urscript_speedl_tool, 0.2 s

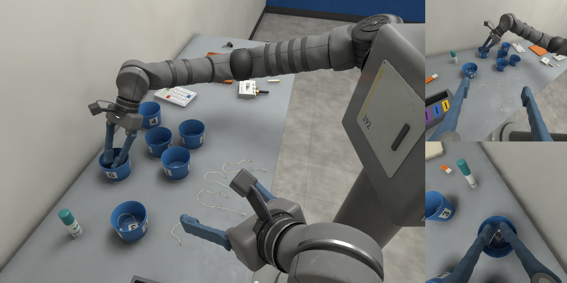R -291 622 547, -32 83 -46, -81 0 58, 19. L 14 435 285, -43 57 70, 83 -6 56, 124. Camera 678, 0 70 71, 100 0 0

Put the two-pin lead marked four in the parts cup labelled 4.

speedl(in_tool([0.016, 0.000, -0.025, 0.00, 0.00, 0.00]), a=5) # right
rq_move(216) # right
speedl(in_tool([0.000, 0.000, 0.000, 0.00, 0.00, 0.00]), a=5) # left
rq_move(0) # left
